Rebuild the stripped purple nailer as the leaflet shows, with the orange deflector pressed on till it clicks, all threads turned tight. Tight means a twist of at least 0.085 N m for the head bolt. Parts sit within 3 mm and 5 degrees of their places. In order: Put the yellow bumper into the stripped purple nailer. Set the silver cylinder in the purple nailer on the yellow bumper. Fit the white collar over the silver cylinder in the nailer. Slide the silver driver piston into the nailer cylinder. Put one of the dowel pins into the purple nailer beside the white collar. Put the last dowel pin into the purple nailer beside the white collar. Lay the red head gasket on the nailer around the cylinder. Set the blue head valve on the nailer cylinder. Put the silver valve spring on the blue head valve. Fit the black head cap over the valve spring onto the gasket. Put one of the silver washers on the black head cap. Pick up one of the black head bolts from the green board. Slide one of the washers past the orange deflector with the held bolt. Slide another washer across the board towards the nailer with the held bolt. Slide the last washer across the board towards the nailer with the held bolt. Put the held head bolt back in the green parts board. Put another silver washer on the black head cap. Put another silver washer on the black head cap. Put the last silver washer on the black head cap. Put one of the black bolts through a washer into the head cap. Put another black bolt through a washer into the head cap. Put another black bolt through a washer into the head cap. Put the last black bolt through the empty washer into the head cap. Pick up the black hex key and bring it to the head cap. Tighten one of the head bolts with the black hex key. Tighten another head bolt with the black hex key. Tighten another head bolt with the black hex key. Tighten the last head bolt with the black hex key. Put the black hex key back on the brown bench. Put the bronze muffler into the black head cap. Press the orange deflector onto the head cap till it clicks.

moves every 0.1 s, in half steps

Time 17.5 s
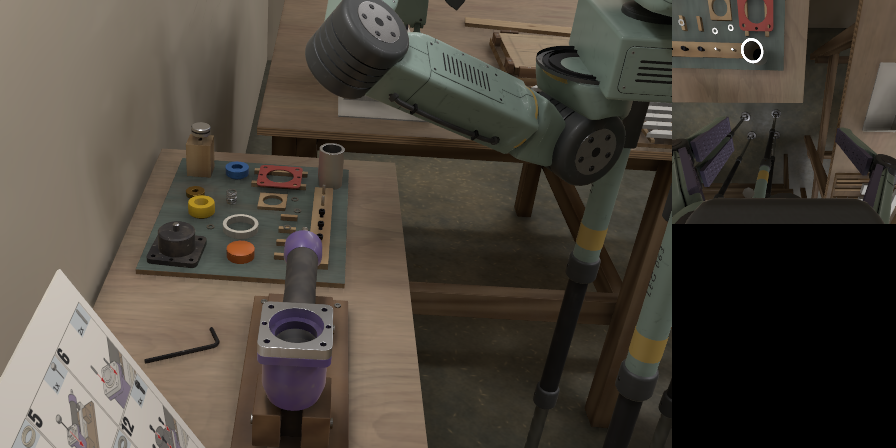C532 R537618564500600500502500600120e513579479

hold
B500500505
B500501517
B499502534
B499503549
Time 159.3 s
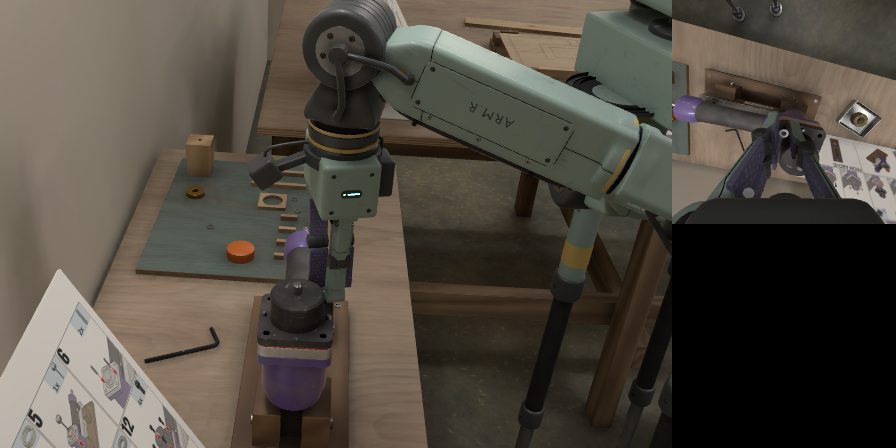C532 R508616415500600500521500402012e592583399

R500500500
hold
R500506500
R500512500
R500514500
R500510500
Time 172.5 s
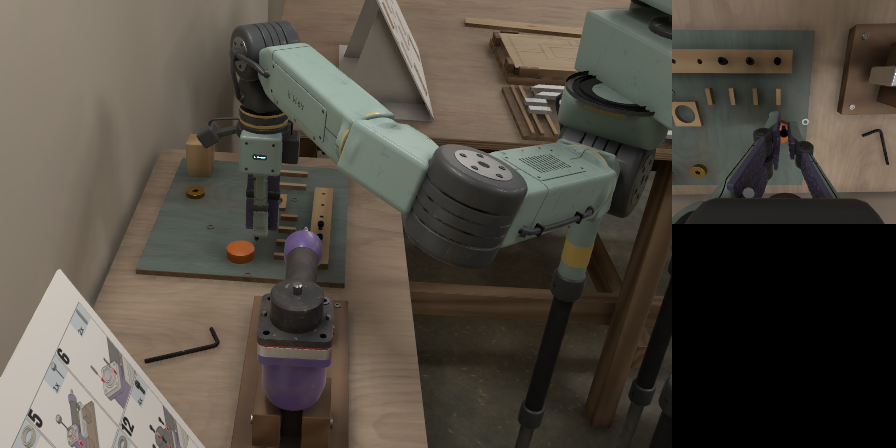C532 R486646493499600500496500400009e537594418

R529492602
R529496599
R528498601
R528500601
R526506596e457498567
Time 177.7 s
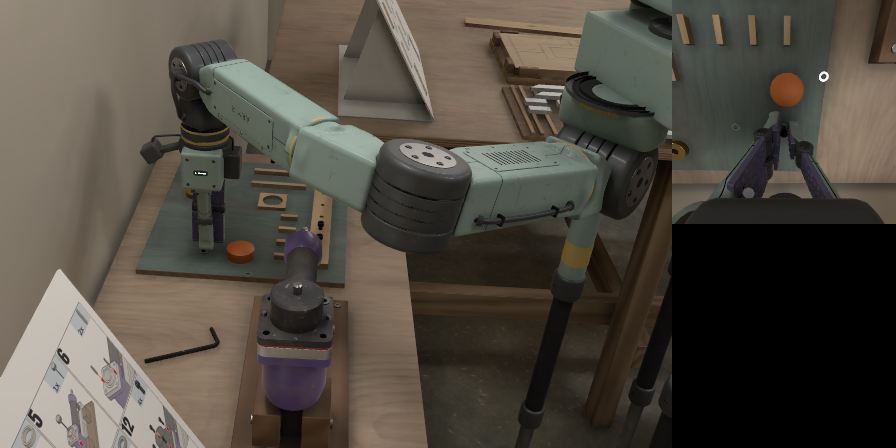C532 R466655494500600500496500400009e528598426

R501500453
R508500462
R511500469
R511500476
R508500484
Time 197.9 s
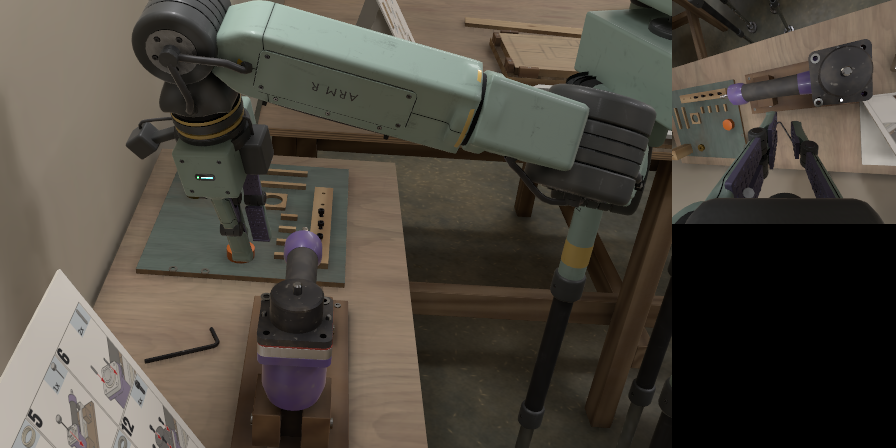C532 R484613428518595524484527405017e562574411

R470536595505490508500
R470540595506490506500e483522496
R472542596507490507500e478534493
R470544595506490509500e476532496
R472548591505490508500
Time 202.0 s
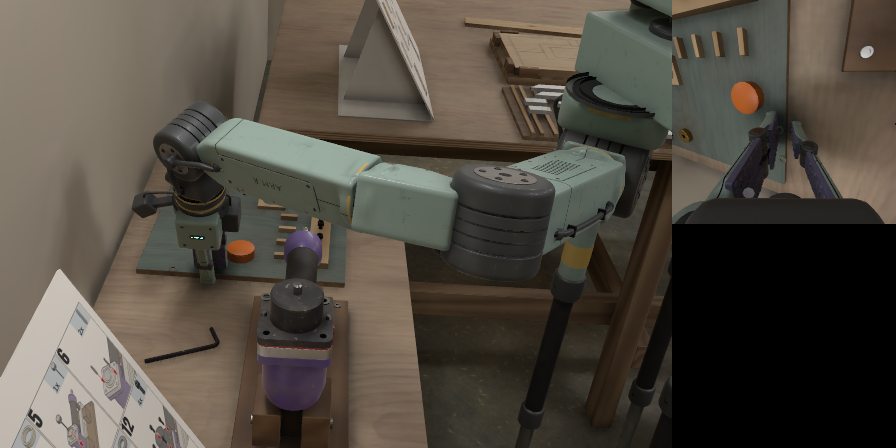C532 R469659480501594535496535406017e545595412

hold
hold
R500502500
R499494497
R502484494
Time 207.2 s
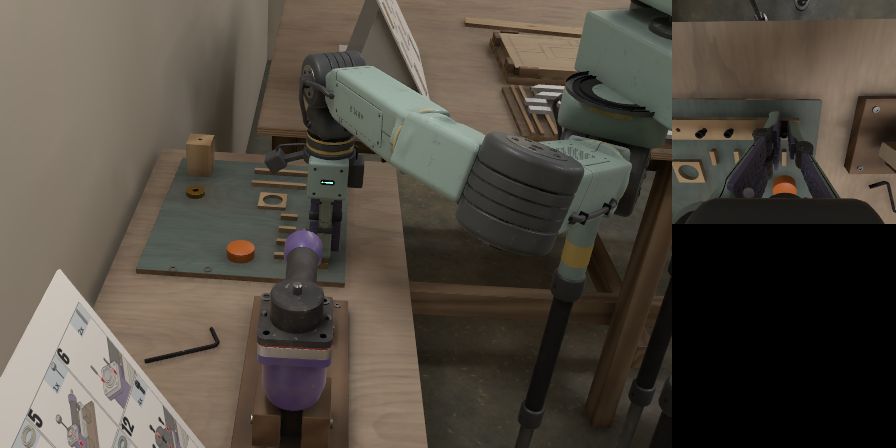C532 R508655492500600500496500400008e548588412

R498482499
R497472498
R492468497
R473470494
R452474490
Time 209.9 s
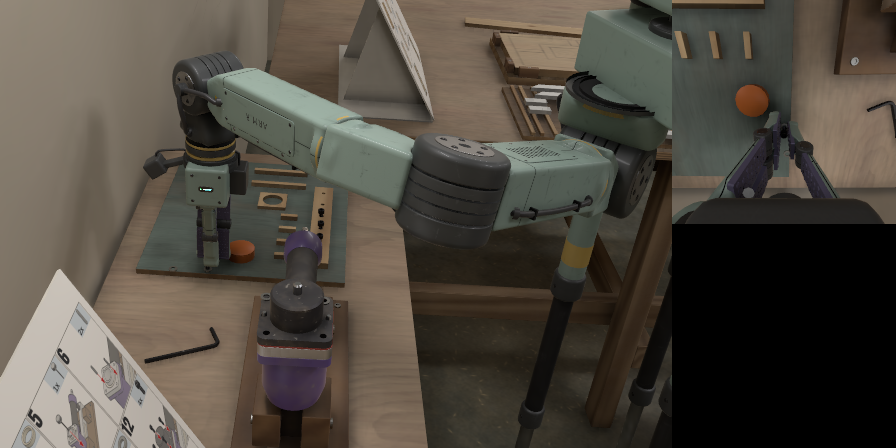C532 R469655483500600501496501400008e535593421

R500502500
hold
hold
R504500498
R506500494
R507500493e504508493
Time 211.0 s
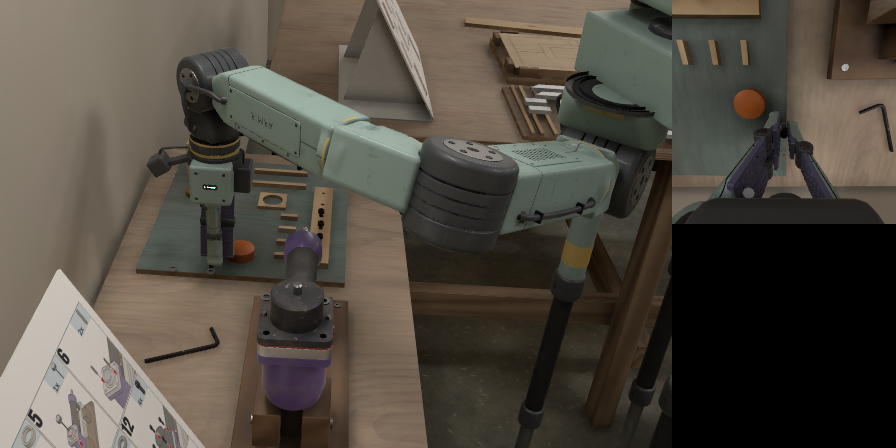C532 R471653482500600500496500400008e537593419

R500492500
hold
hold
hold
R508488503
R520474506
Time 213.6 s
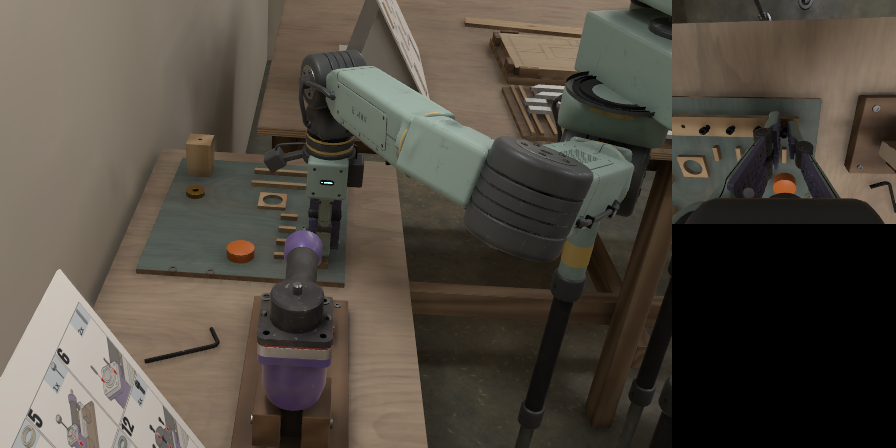C532 R507655492500600503496503400008e550588410

R500508500
hold
hold
R500500500500500500510
R500500500500500500509
hold
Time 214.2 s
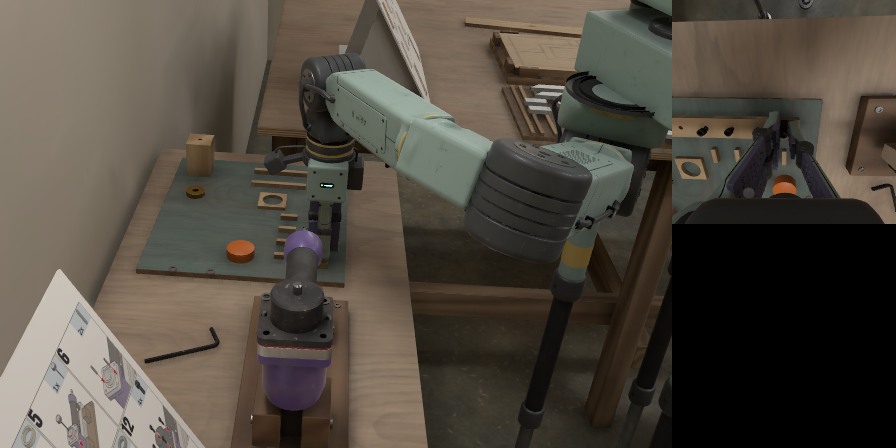C532 R507656492500600503496503400012e550588410

hold
R500498500
R500490500
R498480499
R497466498
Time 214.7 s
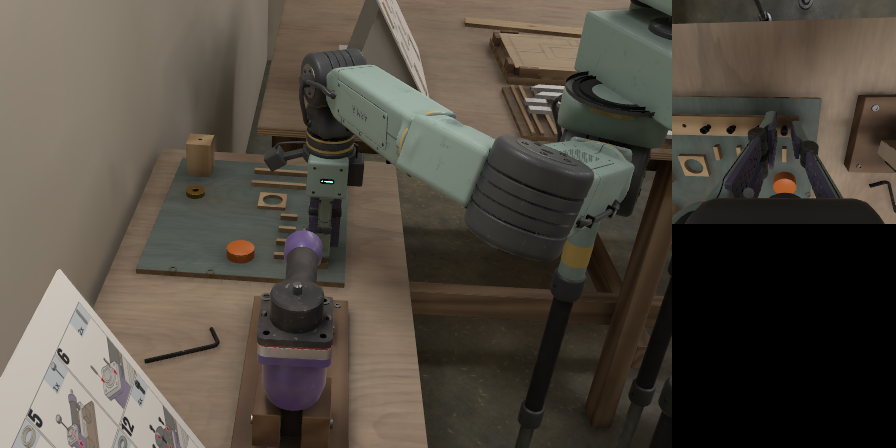C532 R507653492500600503496503400018e551588410

R492456495503500499500
R473452490507500500500e507506493
R451456483513500499500e504518491
R429468473518500497500
R412480467520500499500
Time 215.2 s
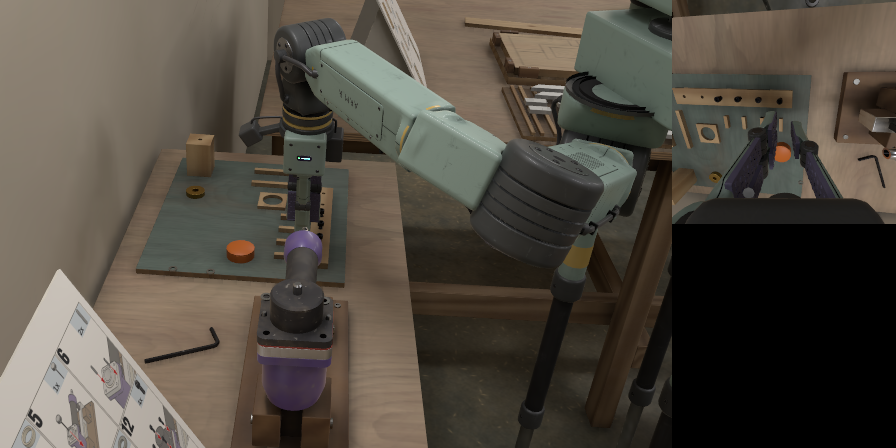C532 R498642488500599512496512401018e552589409

R402494463522500500500
R404508464523500501500
R412522467522500500500
R426536471519500500500
R450548482511500502500
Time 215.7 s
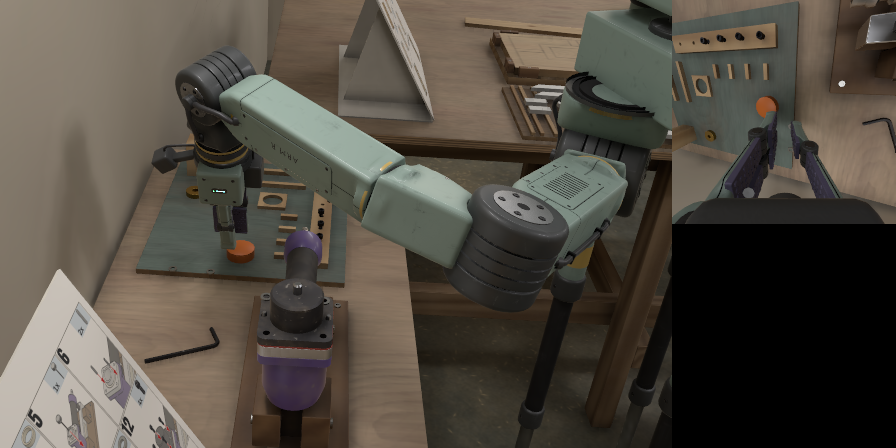C532 R474645479502595532496532405018e546602409

R472552492505500503500
R488542500
R497530505
R501516506500500500500
hold
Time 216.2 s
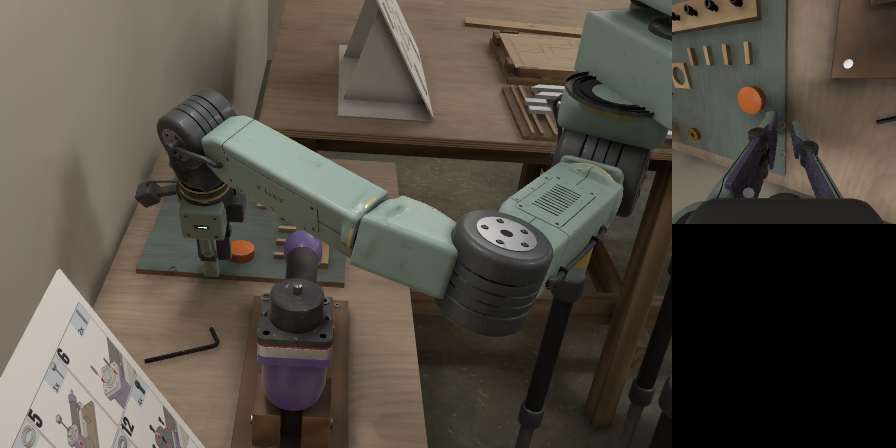C532 R470655478501594534496534406018e545608409

R500500500
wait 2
R500506504
R500514507
R502520508
R502520508
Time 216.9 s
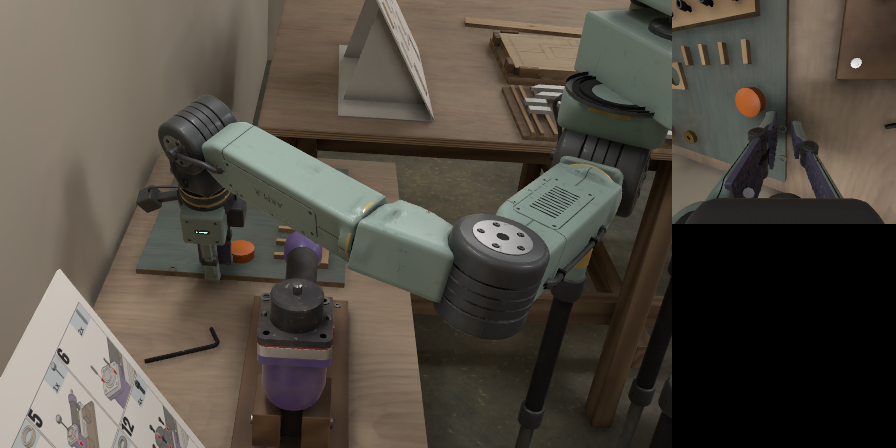C532 R470658480501594534496534406018e545609409

R500516507
R500510504
R501508503
R501506503
hold
R500504500500500500483
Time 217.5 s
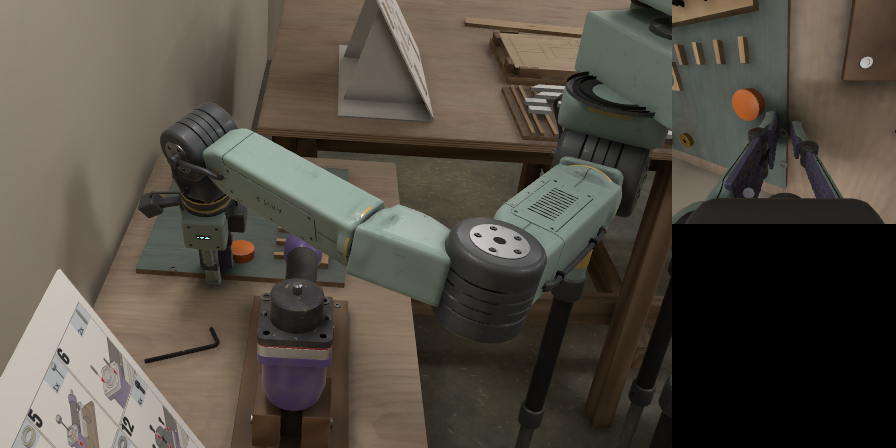C532 R470660481501594534496534406018e544610409

hold
hold
hold
hold
hold
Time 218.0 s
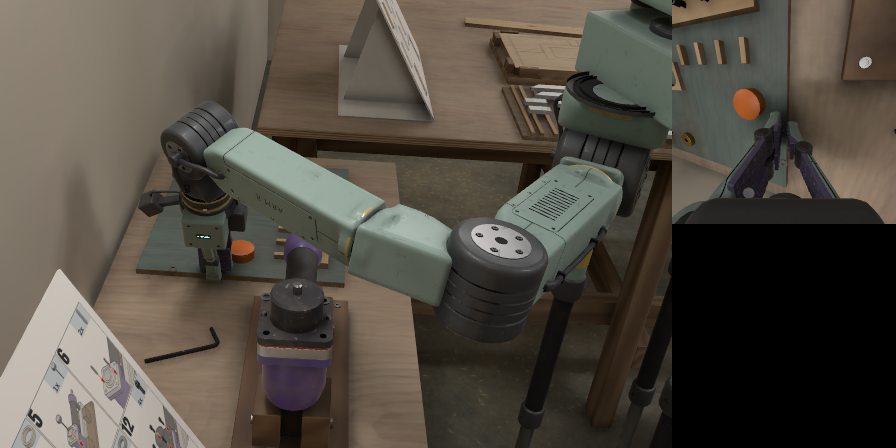C532 R470659480501594535496535406006e545610409

hold
hold
hold
R501504498
R501492498
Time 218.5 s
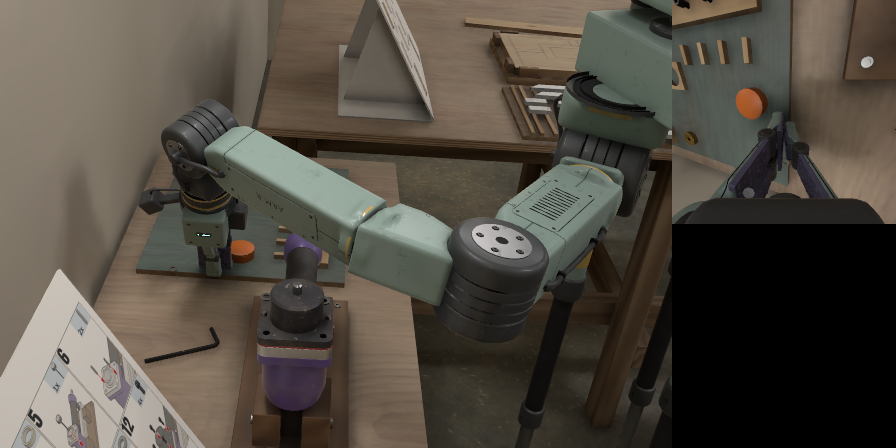C532 R470658481501594535495535406001e545610409

R501472498
R500448500
R500426500
R499410497
R503400492500504500500
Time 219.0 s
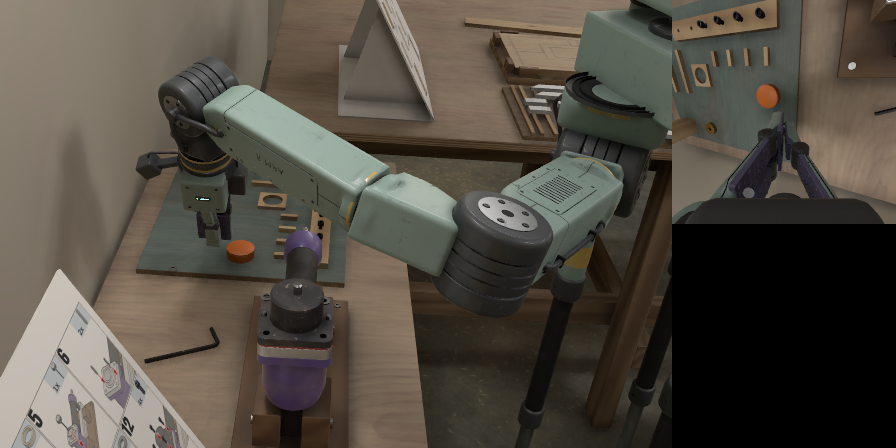C532 R471643480501594534496534406001e544602410

R507396485500506500500
R512394474499512502500
R516398465498516503500e508462505
R523408450498522503500
R527420436498530503500
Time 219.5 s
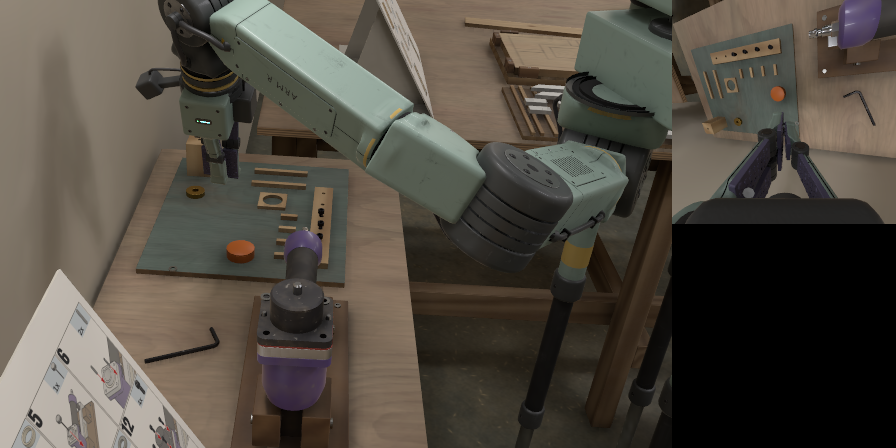C532 R474616472503594533483533407001e547591412

R532436421498536503500e533470490
R538452408498542506500e543468485
R542470401498544506500e552472481
R543484399498546506500e551484480
R544492398498548506500e550484482
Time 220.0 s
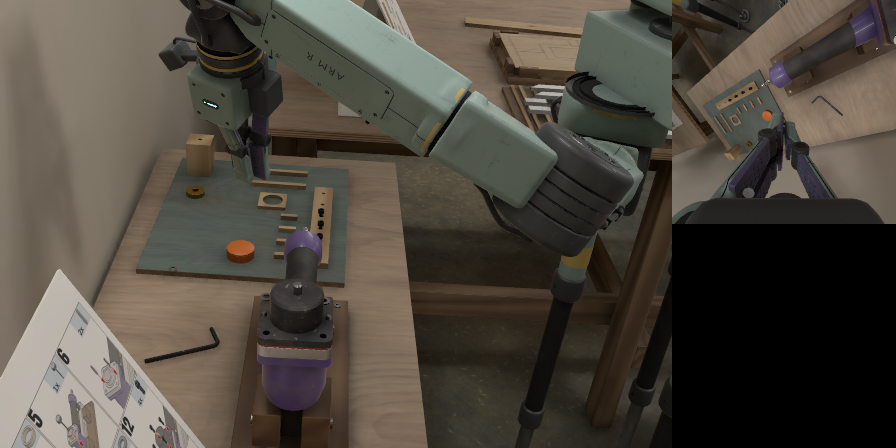C532 R485604449509595530448530420001e558584408

R543492399500548504500e546482487
R543494399500546504500e548472493
R544496395500546504500e552456500
R544496395502548504500e551446509
R544498398502548504500e542446515
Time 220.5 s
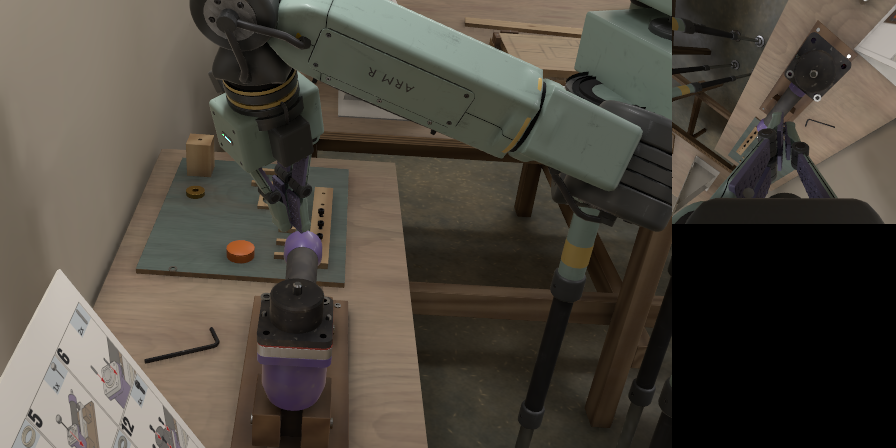C532 R497603421516595526418528450001e572575407

R541504403502544504500e534456514
R538512408502542504500e526470512
R529520429503534502500e515490503
R521530449502524501500
R511538472500514500500
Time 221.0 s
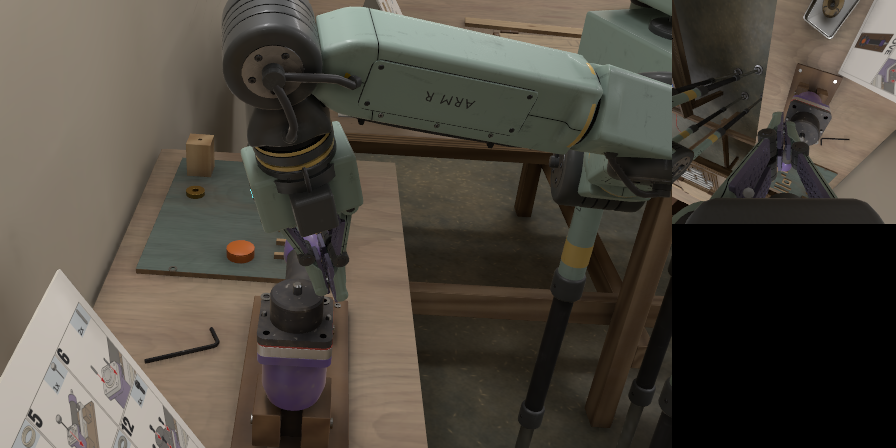C532 R506606400522595522405526481001e578570408

R504542491
R501536498
R500526500
R500514500
R499504502
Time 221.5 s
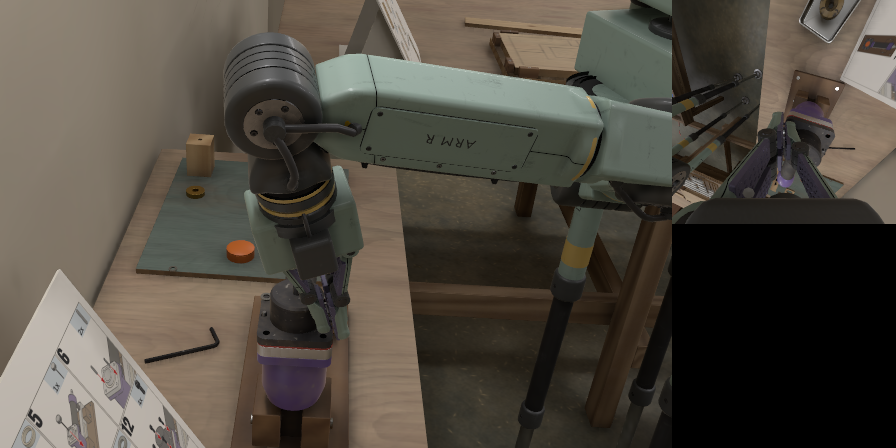C532 R506614399522595522405526483001e579573405

hold
hold
R500506500499502502500
R499514502
R499516502
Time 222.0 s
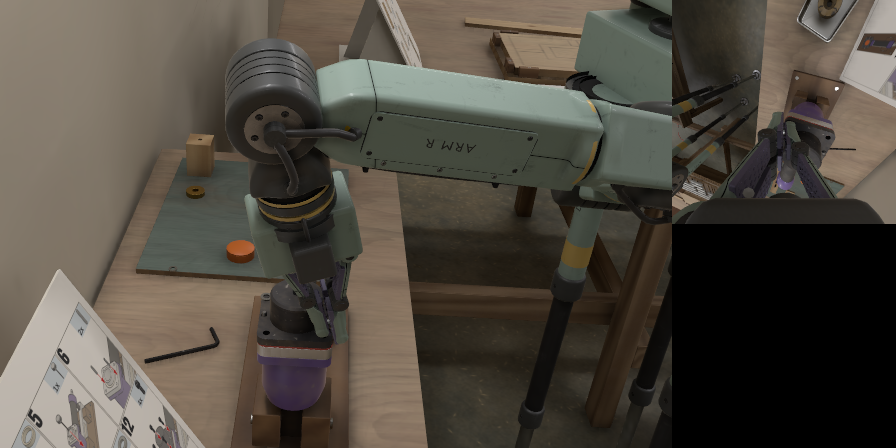C532 R506616399522595521405525484001e580574405

R500512500
R501510498
R500508500500500500510
R500506500
hold
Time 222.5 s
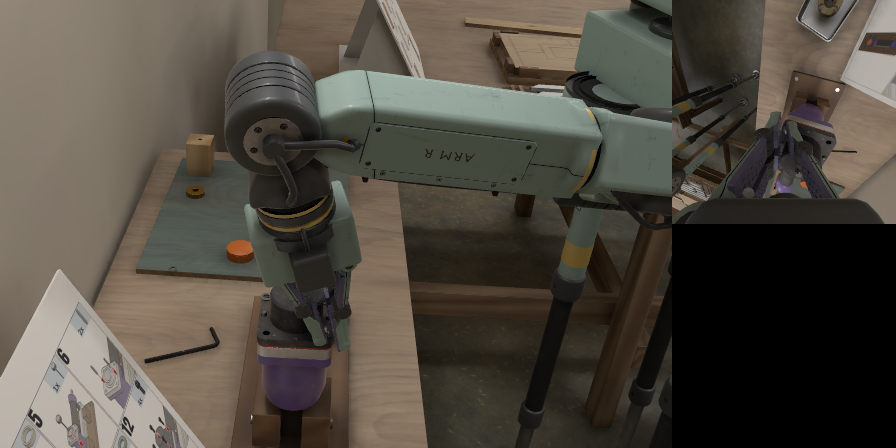C532 R506618399522595521405526484011e580575405

hold
hold
R498502499500500500492
hold
R500502500
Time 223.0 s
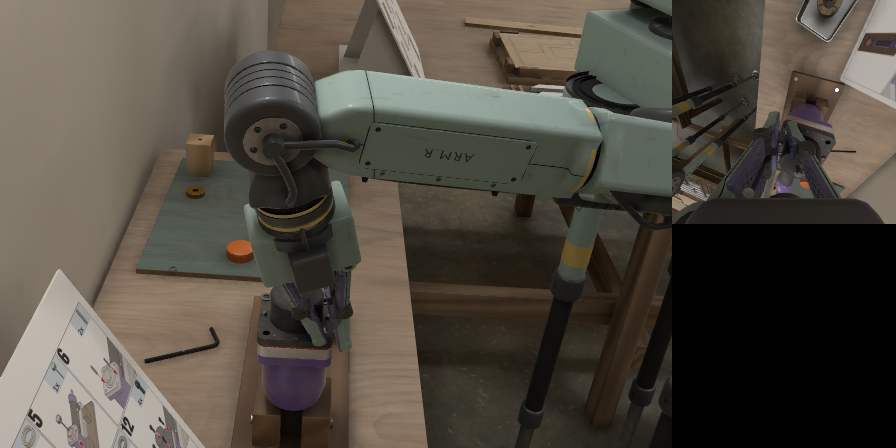C532 R506618399522595521405525484008e580575405

hold
hold
hold
R496500500
R494500498
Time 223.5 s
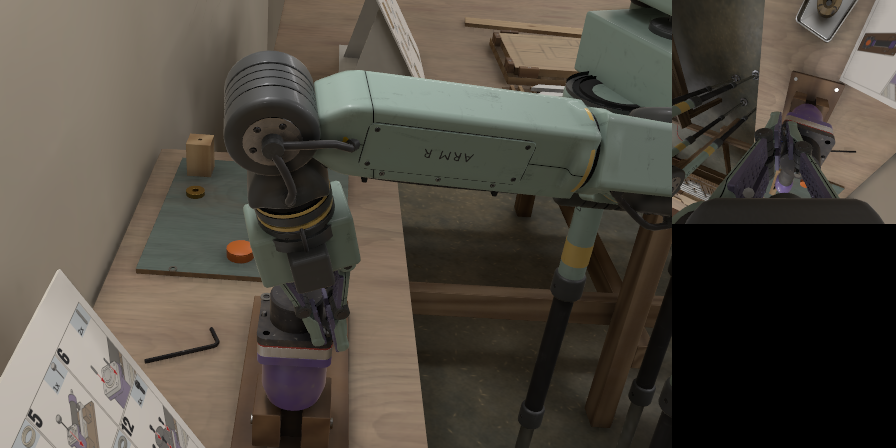C532 R506618399522595521405525483006e580575405

hold
R499500502500500500507
R499498502
R499496502
R498496499
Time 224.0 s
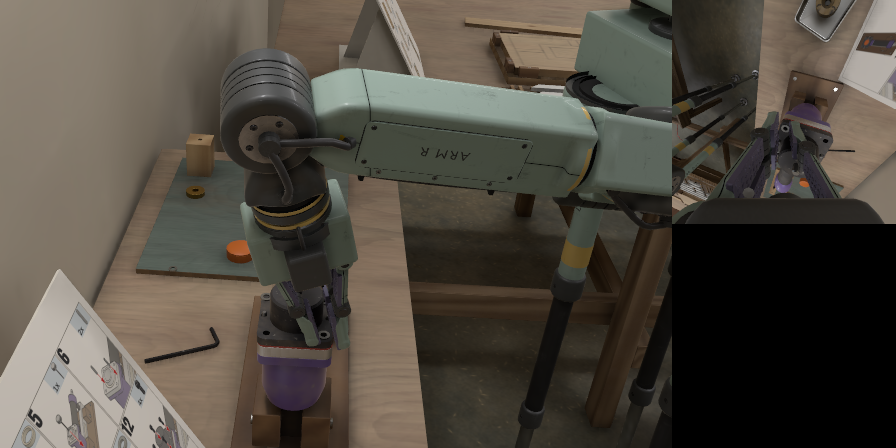C532 R505618399522595521405525483013e579575405

R497492498
R495486497
R493480496500500500504
R493470493
R492462495
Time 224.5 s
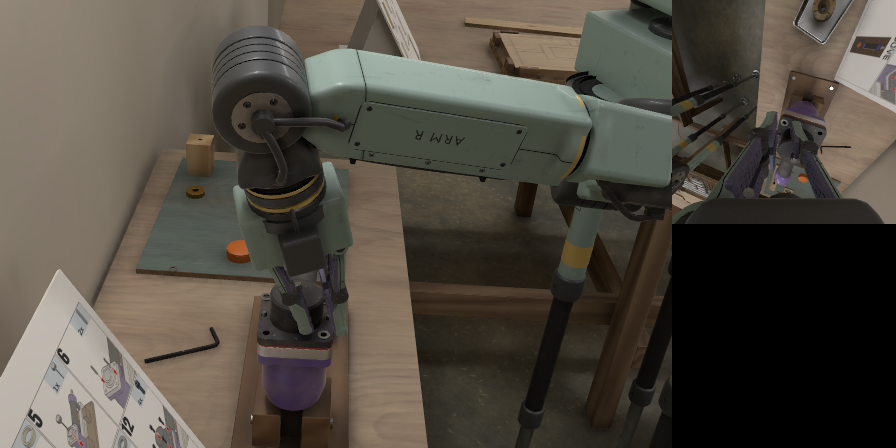C532 R504612398522595521405525483017e577573406

R487458509503508502500e481476519
R483460527506518506500e483470522
R471468553510532511500e482482517
R460474574514544516500
R451484587514552519500
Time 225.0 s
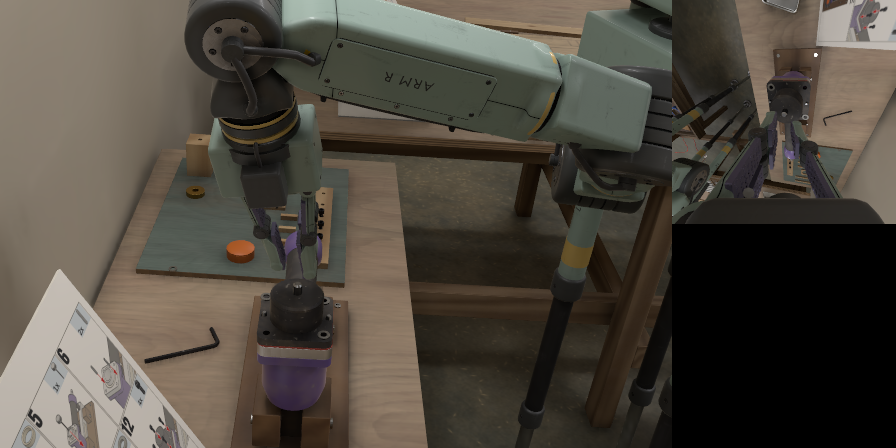C532 R496603410519595523402516511017e571569410

R448492592515554521500
R446496598516558522500
R446498598515558524500e459514509
R444500597514558523500e455514514
R444498597513558525500e450518515
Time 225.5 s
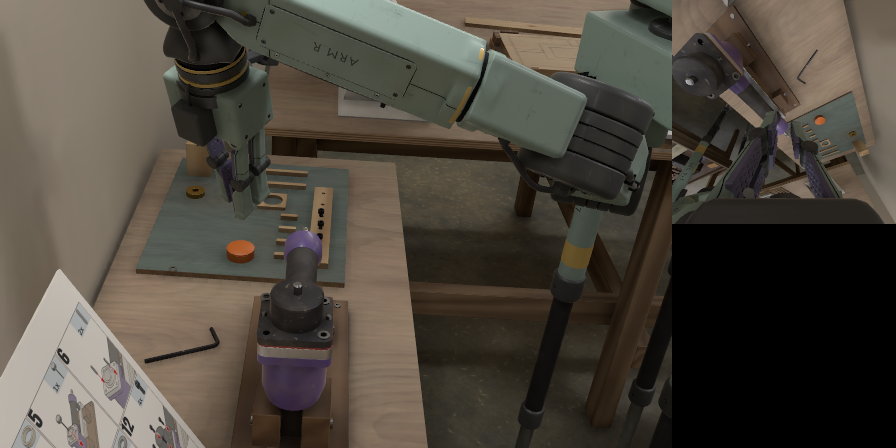C532 R481602436513595527421493561017e560573412

R444500597513558525500e449520517
R445502596513556525500
R448510595512556526500
R449522593510554525500
R452540586508550524500
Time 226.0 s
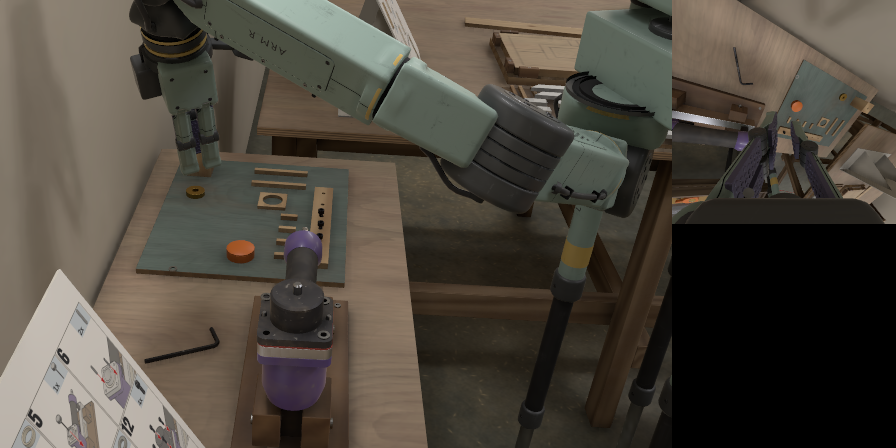C532 R467605462506595531467472590017e545579418

R456558576506544523500
R464578563504536519500e472544503
R471592548505530515500e478548498
R478602538504524512500
R484606528503516509500
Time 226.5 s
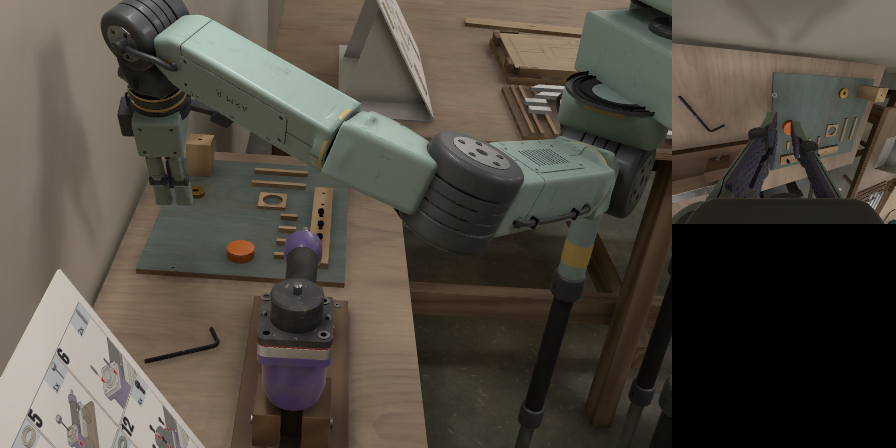C532 R459628476502594534499466594017e537592419

R491606518501510506500
R495604508501506503500
R497586505501502503500
R499574502
R500550504
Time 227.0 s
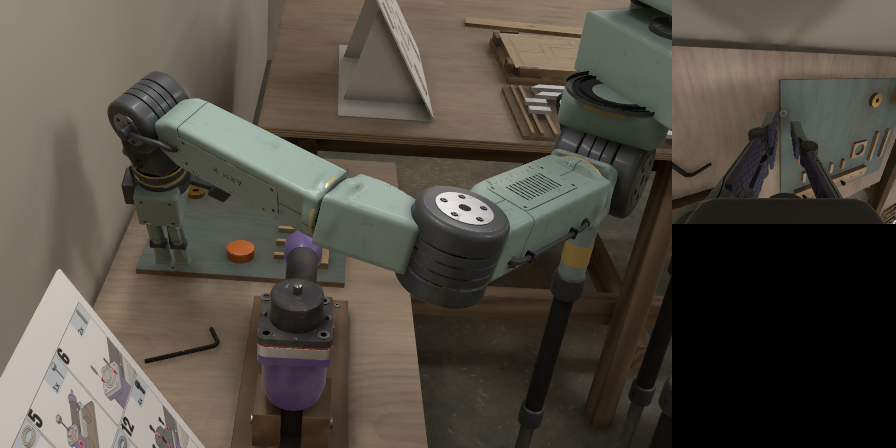C532 R457652478502594534504466594017e536606416

R500530504
R500514504
R502506501
hold
hold
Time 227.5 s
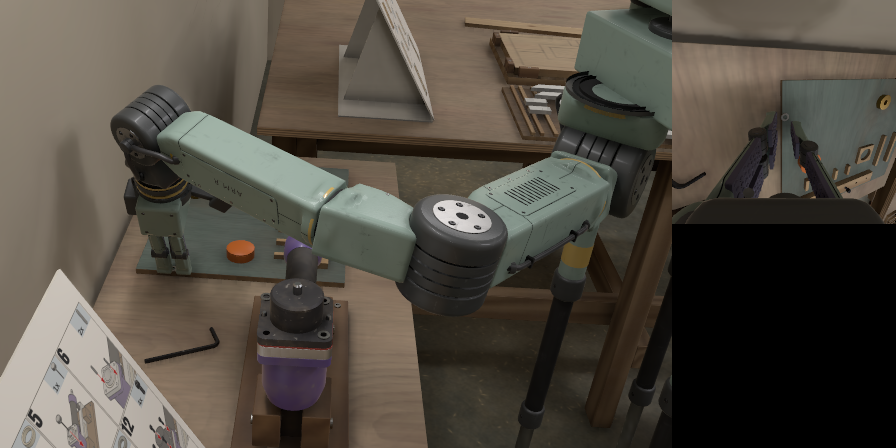C532 R458655479501594534504466594017e536608416

R499506502
R498514506
R499520509
R500520507
R500514504
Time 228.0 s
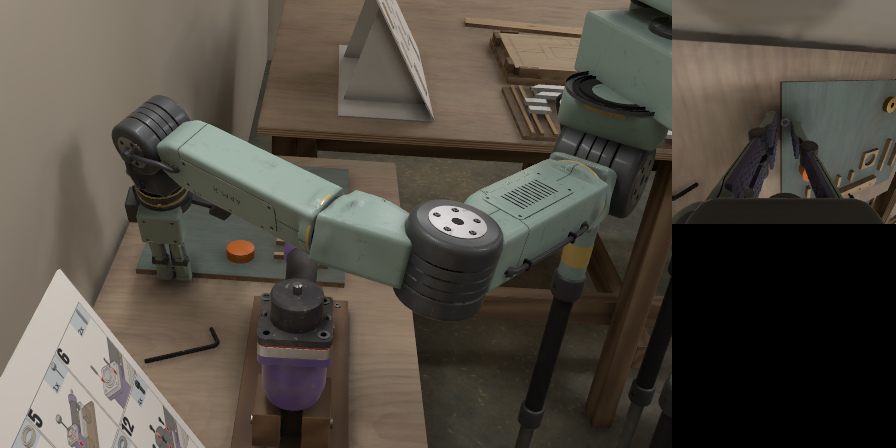C532 R457659481501594534504466594017e535610416

R500510504
R501506503
R501506503
R500504500
R500504500500500500483
hold
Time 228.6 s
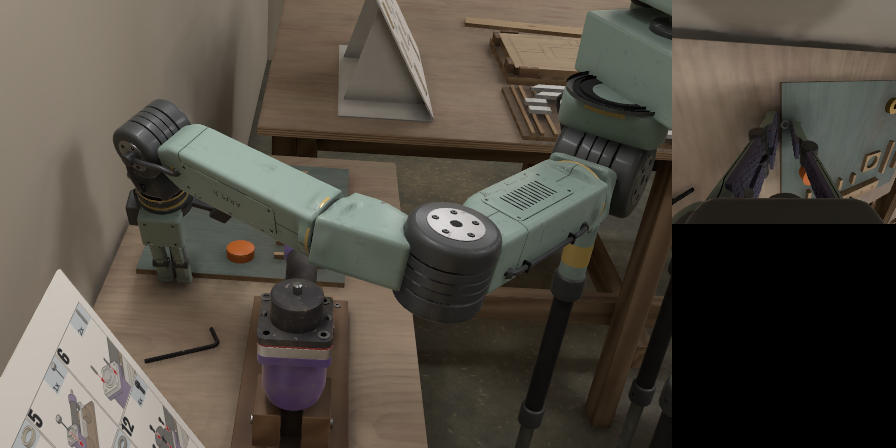C532 R457660481501594534504466594017e535611416

hold
hold
R500504500
hold
hold
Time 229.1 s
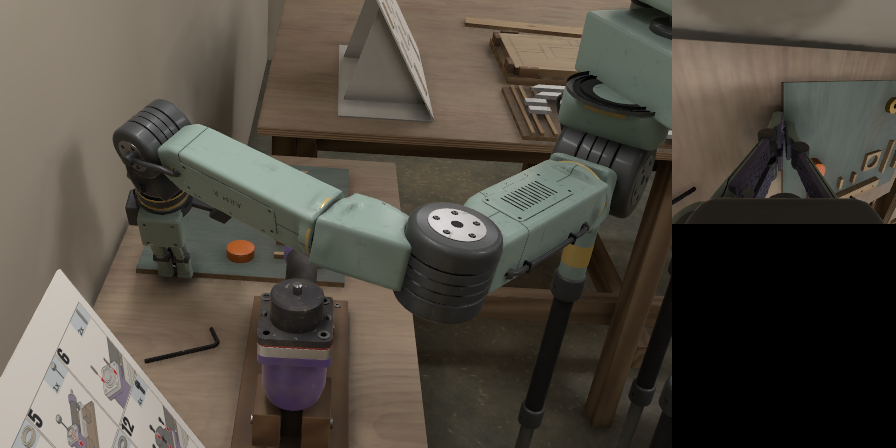C532 R457660481501594534504466594001e535611416

hold
hold
hold
R501496503
R501484503
R499464502
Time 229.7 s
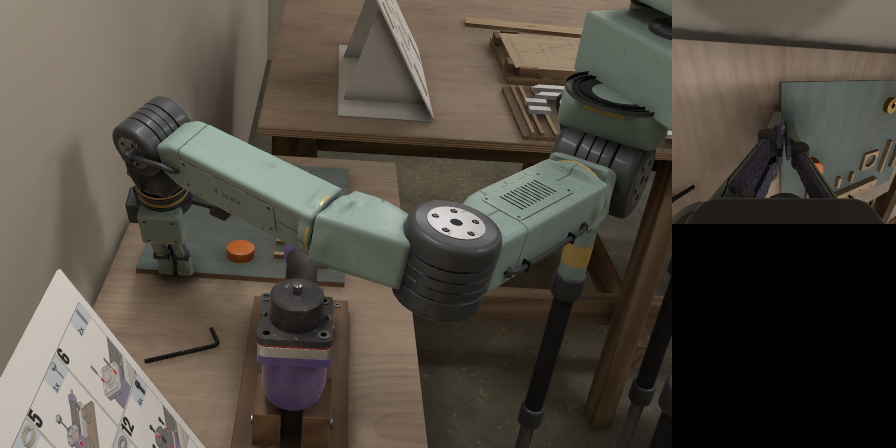C532 R457658481501594534504466594001e535610416

R500446500
R503428495499494497500e501454506
R504414486499482494500
R512412470499456487500
R519420455500432478500
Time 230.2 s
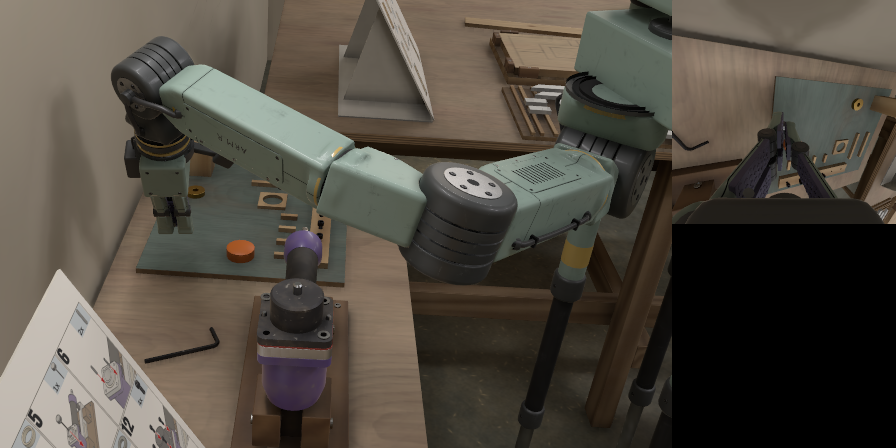C532 R459639478500594533487467593001e538598417

R522434443500418474500
R525448440498410473500
R526460438498408473500e554446483
R525466440501408472500e550454485
R525470440501406472500e545478482
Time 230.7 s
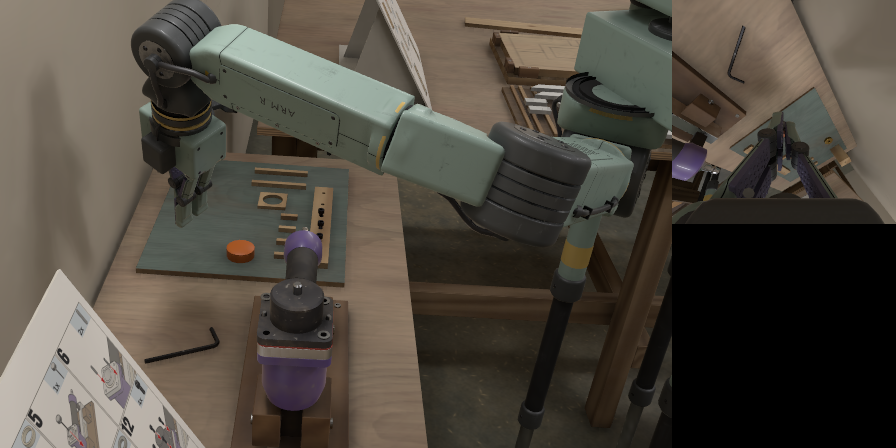C532 R465625462496595532417479552001e551584412

R525474440503406473500e544486480
R525478440503408473500e542496479
R526478438505408474500e541494481
R525480440504408476500e541500481
R525480440504408476500e540494485
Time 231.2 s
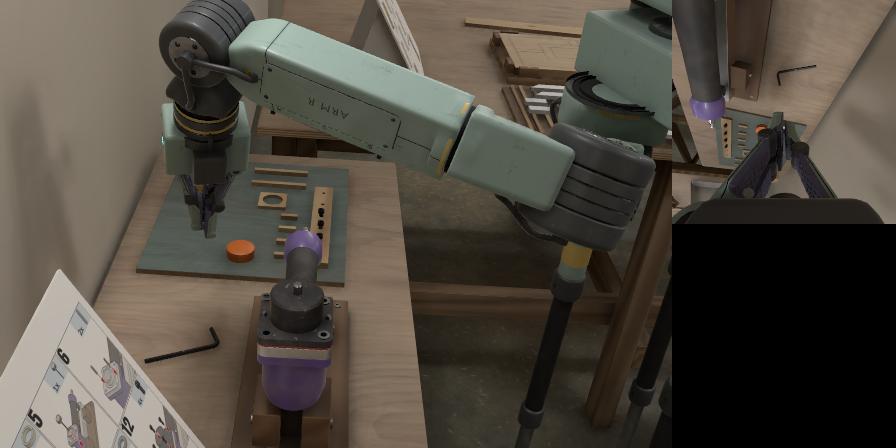C532 R471619447492595530403499476001e562583406

R525480440506408475500e538498486
R524480437508406477500e541486491
R524480437508406477500e540494490
R526480438508404477500e539492492
R525480440510404478500e536494492
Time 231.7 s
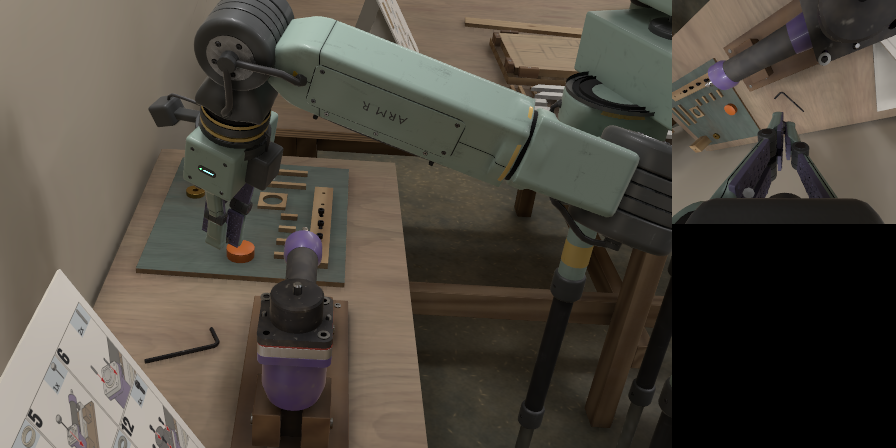C532 R479613429487595527465521409001e573581403

R523480441511408479500e535494494
R526480438511406479500e535490497
R526482438513406480500e532496495
R525484440513406480500e533492497
R525486440513408480500e530494498
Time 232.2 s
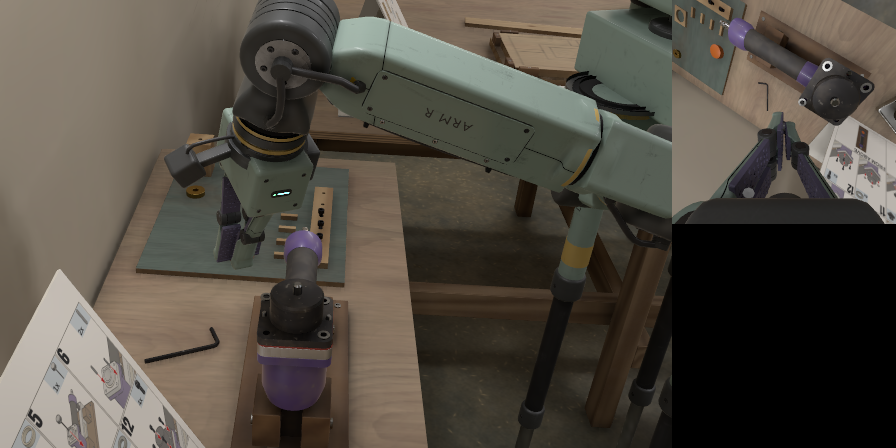C532 R486608413482595525551531419001e582579402

R522490443514414483500e525500497
R521494445513418484500e526496500
R518500454511430486500
R514508466509446489500e517502496
R507522481506470494500e510526488
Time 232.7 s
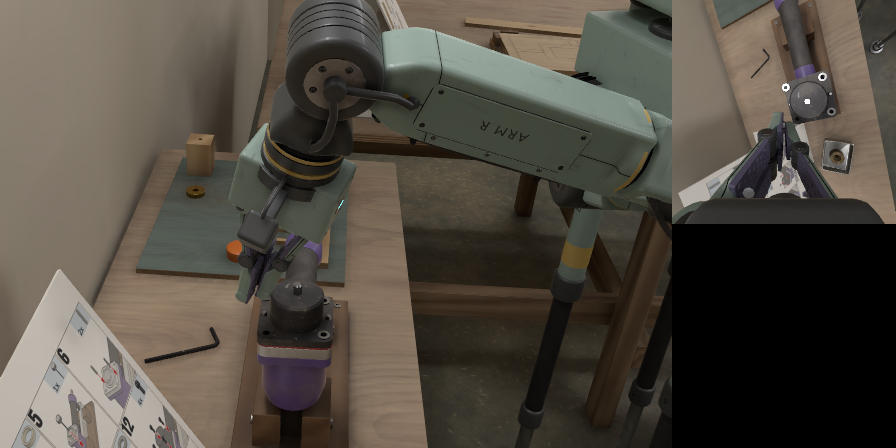C532 R491607400479595522593527474001e588578402

R503534492502488497500e506528487
R501534498e506522490
R502526501500500500500
R500514500
hold
